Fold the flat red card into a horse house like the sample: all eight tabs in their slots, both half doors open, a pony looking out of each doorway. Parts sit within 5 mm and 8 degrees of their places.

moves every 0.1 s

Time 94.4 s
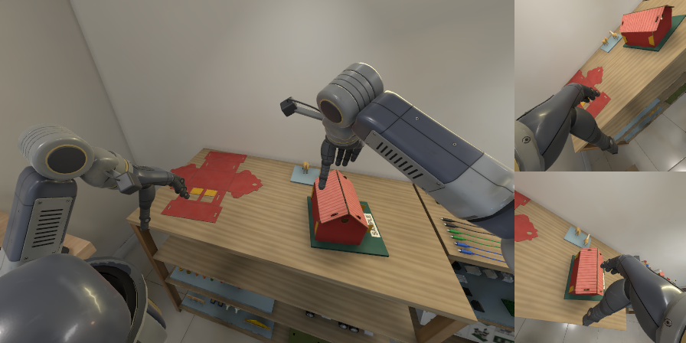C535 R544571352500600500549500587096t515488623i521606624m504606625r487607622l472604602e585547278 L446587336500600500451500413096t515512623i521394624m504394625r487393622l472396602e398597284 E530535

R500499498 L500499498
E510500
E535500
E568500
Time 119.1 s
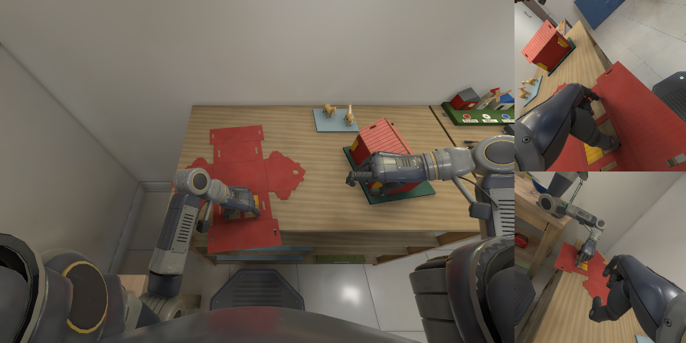C558 R564614311469595504406468513028t516517607i516576607m506543574r490540566l479539560e609605237 L490660307500600501400500495062t520506624i515402626m506456574r490460566l479461560e447630241 E500558

R485524533499486491500e514486548 L511501465499503500500t497501500
R487534527500490492500e504494535 L510501467t495503500
R489542519500494493500e495504521 L509501469500502500500
R491547513501498495500e491509511 L508501472500502500500
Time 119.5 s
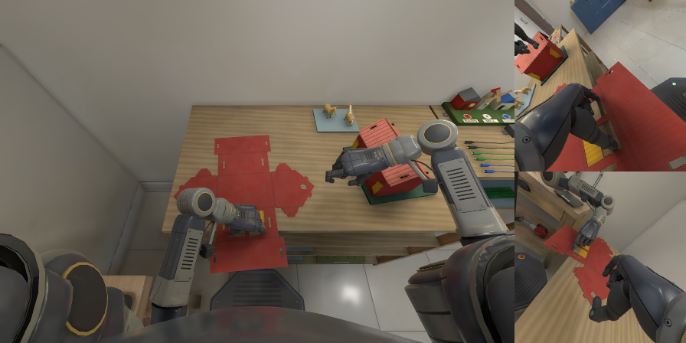C558 R559631321479598499402479500028t516517607i516576607m506543574r490540566l479539560e611603252 L495660293500600501400500498063t516508624i515405626m506456574r490460566l479461560e454628226 E500558

R492549510501500495500 L507501477500502500500i501501500
R493550509501500495500 L504500486
R494548509501500496500
R496532506500500497500
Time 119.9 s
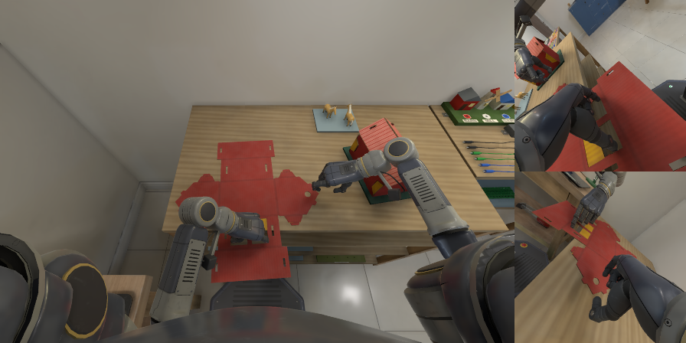C558 R557652326485599500401485500028t516517607i516576607m506543574r490540566l479539560e606608255 L496660289500600501400500500063t516508624i516405626m506456574r490460566l479461560e456626220 E500558

R497511501 Li500497500
Li499494499
Li499493498
Li499493498
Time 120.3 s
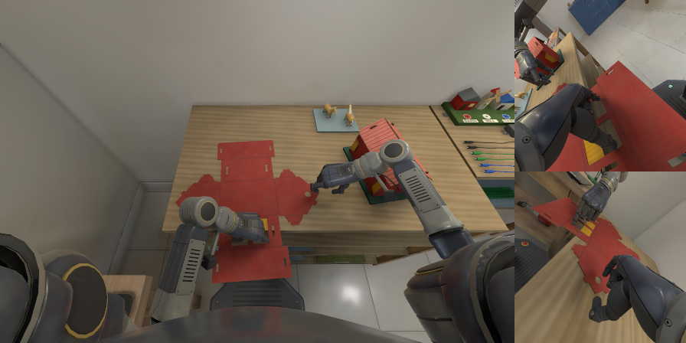C558 R557654326486599500401486500028t516517607i516576607m506543574r490540566l479539560e605609256 L496660289500600500400500500062t515507625i515403626m506456574r490460566l479461560e455626220 E500558

Li500493498
R499499500 Lt500503499i500492497
L499501500i500492497
R499499500 L499501499500500500500t500506498i500492497
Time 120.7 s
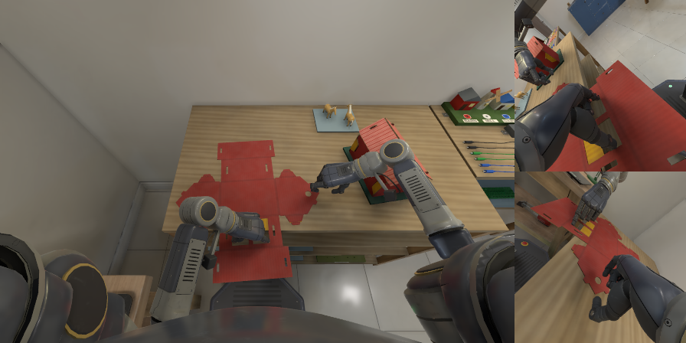C558 R557653326486599500401486500028t516517607i516576607m506543574r490540566l479539560e605609256 L496661289500600500400500500061t515505625i515402626m506456574r490460566l479461560e455626220 E500558

Lt499506498i499491497
Lt499507498i499490496
R499499499
Lt500499500i500499499
Lt500498500i500501500
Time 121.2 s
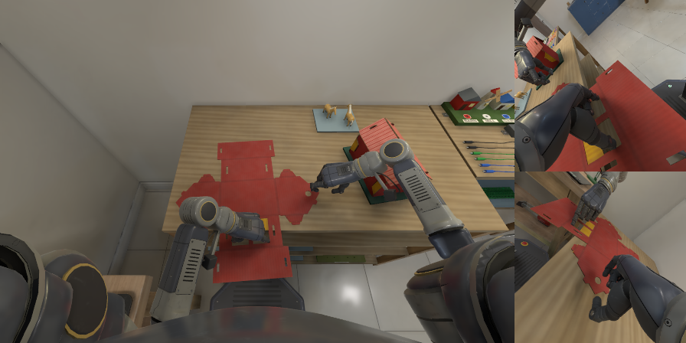C558 R557653326486599500401486500028t516517607i516576607m506543574r490540566l479539560e605609256 L496661289499600500400499500061t515505625i515402626m506456574r490460566l479461560e455626220 E500558

hold
Li500499499
hold
hold
Lt501487501i501505501m500500499l500500499
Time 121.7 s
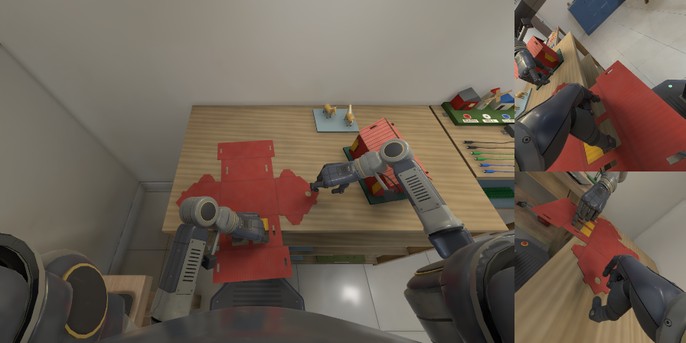C558 R557653326486599500401486500028t516517607i516576607m506543574r490540566l479539560e605609256 L496661289500600500400500500056t515502625i515407627m506456574r490460566l479461560e455626220 E500558

Lt501500500i500493498m499500500l501500500
Lt500503499i500494498
Li500493498m500500501
Li500496498
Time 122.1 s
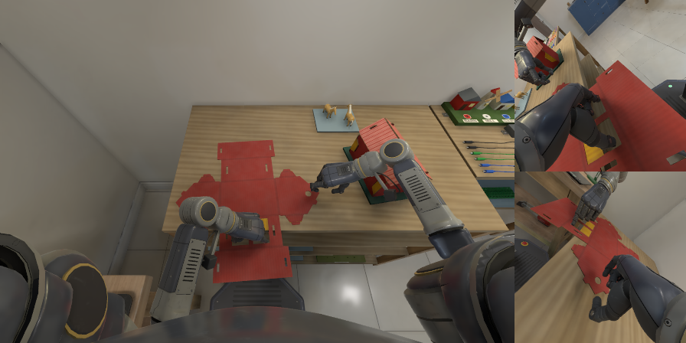C558 R557653326486599500401486500028t516517607i516576607m506543574r490540566l479539560e605609256 L496661289500600500400500500056t515503624i515407627m506457575r490460566l479461559e455626220 E500558

Li500496498
Li500496498
Lt500494501i500496499
Lt501477501i500514501m500500497r500500498l500499498
Lt500501500i500496498m500500499r500500501l499500500
Lr500500501l500500501
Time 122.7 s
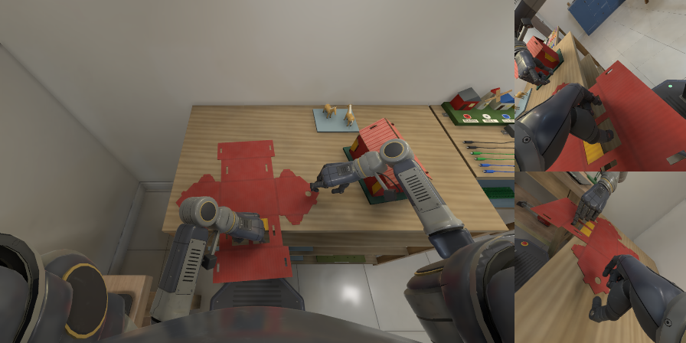C558 R557653326486599500401486500028t516517607i516576607m506543574r490540566l479539560e605609256 L496661289500600500400500500039t515490625i515416629m506456573r490460565l479461558e455626220 E500558

Lm500500501
Lm500500501
Li500495498
L499496500i500495498
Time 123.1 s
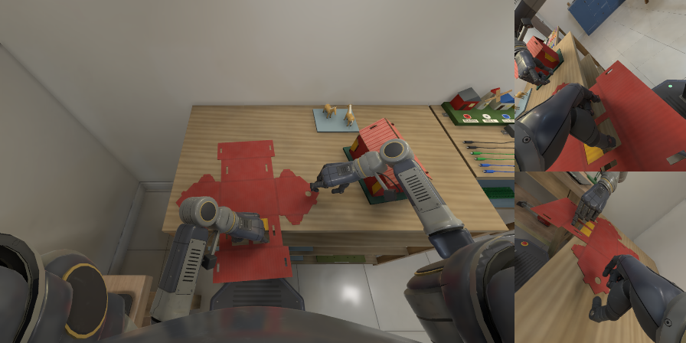C558 R557653326486599500401486500028t516517607i516576607m506543574r490540566l479539560e605609256 L496661289500600500400500500056t515502624i515407627m506457574r490460566l479461560e455626220 E500558

L499487503t501487501i500504500m500500499r500500499l500500499
L499482510t501471500i500521501m500500497r500500497l500500497
L498485524t502459496i502535498
L496491537t500514499i500484497m500500501r500500501l500500501
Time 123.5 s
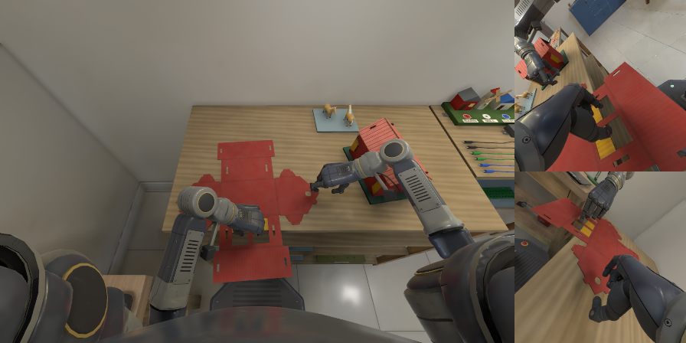C558 R556653326486599500401486500028t516517607i516576607m506543574r490540566l479539560e605609256 L496655295500600501400500500015t516475624i516433629m506456572r490460564l479461557e451629229 E500558

L495496545t499528500
L495500546m500500502
L496503543m500500501
L496507535
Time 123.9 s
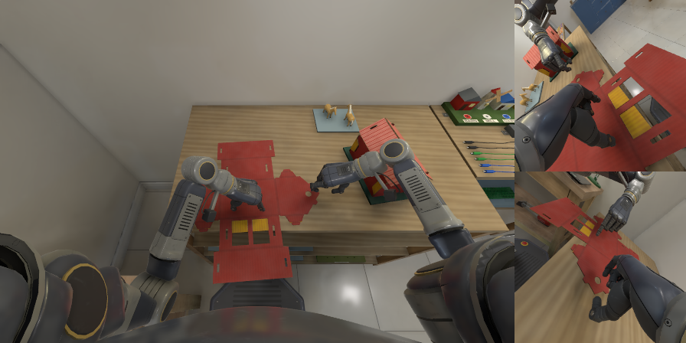C558 R557653326486599500401486500028t516517607i516576607m506543574r490540566l479539560e605609256 L494655314499600500400499500055t515502625i516407627m506457574r490460566l479461559e442630252 E500558

L498513519
L499517506t501487501i500504501m500500499r500500499l500500499
L499517500t502469500i501523501m500500497r500500497l500500498
L498515499t502454494i502541497l501500497
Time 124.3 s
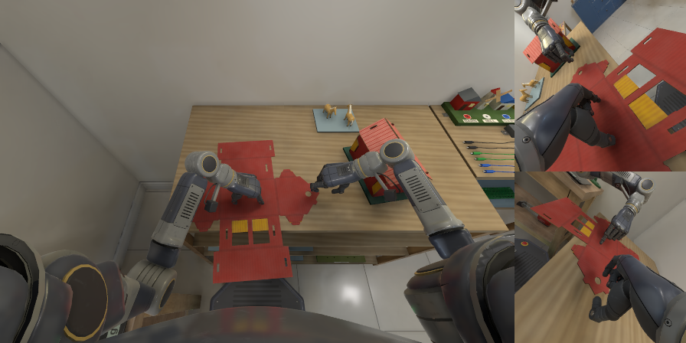C558 R557653326486599500401486500028t516517607i516576607m506543574r490540566l479539560e605609256 L494659321500600501400500500051t515499625i516410628m506457573r490460565l478461558e441629256 E500558

Lt502456494i502538496m500500497r500500497
L498517499t502467495i502526496m500500497r500500497l501499497
Lt499535501i500474496m500500503r500500502l500500502
Li500467495m500500502r500500502l500500504
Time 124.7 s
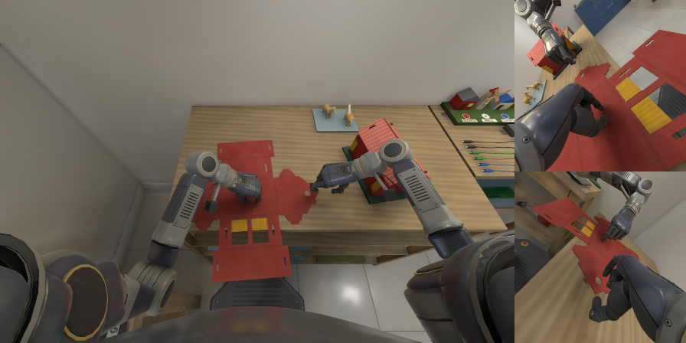C558 R556654327486599500401486500028t516517607i516576607m506543574r490540566l479539560e604609257 L495659321503600501400503500011t516469624i516429628m506457570r491460562l479461556e440630256 E500558

R496502502500499500500 Li500463494m500500502
R495506504500498500500e501498506 Lt499536499i500484496m500500502r500500502
R495505504 Lt499541498i500502501
R497501502 Lt500546497i500508503
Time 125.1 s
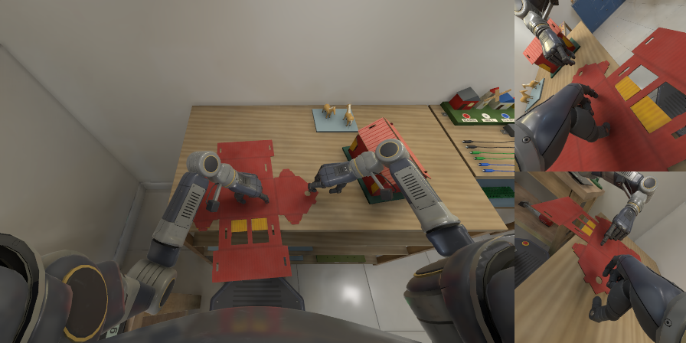C558 R555655328486599499401486498028t516517607i516576607m506543574r490540566l479539560e604608259 L495659321500600501400500500035t516476623i515397623m506457574r491460565l479461560e440629257 E500558

Lt500548494
Lt500547491
Lt500533489
Lt499492502i500507501
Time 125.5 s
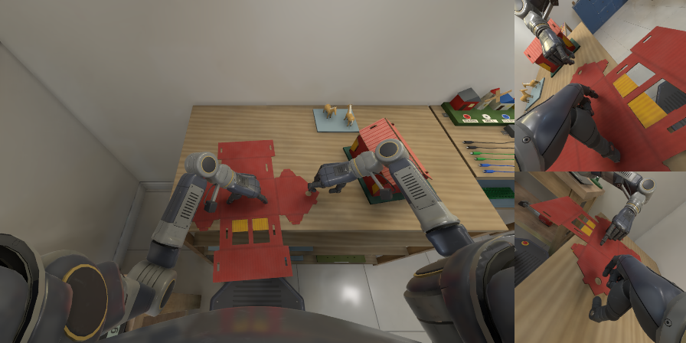C558 R555655328486599500401486498028t516517607i516576607m506543574r490540566l479539560e606608259 L494661321502600501400502500081t516522619i515395623m506457574r491460565l479461560e441630256 E500558

Lt499483504i500511502
Lt499480505i500512502
Lt497481504i500514503
Lt497482503i500515503
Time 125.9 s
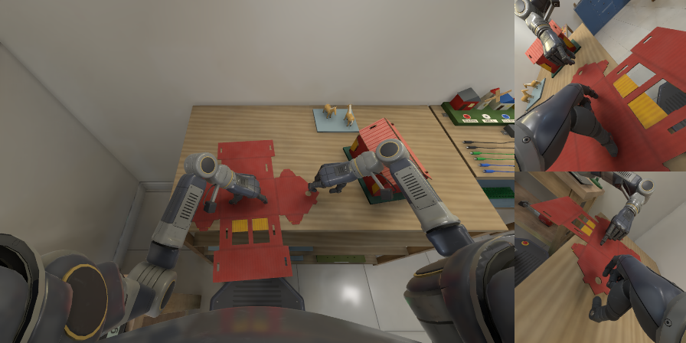C558 R555655328486599500401486498028t516517607i516576607m506543574r490540566l479539560e605608258 L494661321503600501400503500071t515513620i515397623m506457574r491460565l479461560e441630256 E500558

L499500500500500500500t498489502i500516503
Lt497498500i500517503
Lt496504498i500512502
Lt500505498i500507501
